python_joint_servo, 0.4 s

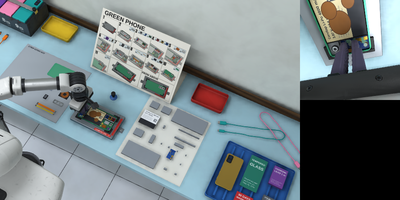R joints -68 104 86 122 75 85 36, 643 36 30, 0 -2 -100, -100 0 0, 8. Torso joints 504. Base. Camera -31 -568 1627, 46 20 -86, 46 -89 4
arm.servo_j([-1.188, 1.820, 1.507, 2.129, 1.318, 1.477, 0.633])
arm.gripper.move(0.008)
torso.move(0.504)
base.move(0.000, 0.000, 0.000)

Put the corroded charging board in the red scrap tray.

arm.servo_j([-1.188, 1.827, 1.502, 2.135, 1.313, 1.483, 0.627])
arm.gripper.move(0.006)
